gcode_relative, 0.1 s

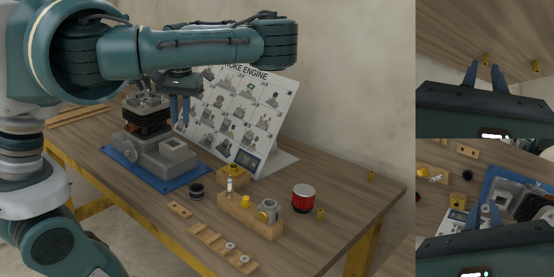R 330 -113 205, 0 0 -100, -50 86 0, 19. L 614 471 58, 42 21 -88, -46 89 -1, 29. Base. Camera -236 -821 619, 61 65 -46, 73 -68 0

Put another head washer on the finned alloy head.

T1 G91 G1 X-2.4 Y24.9 Z9.1 A-0.1 B0.0 C2.8 S0.0
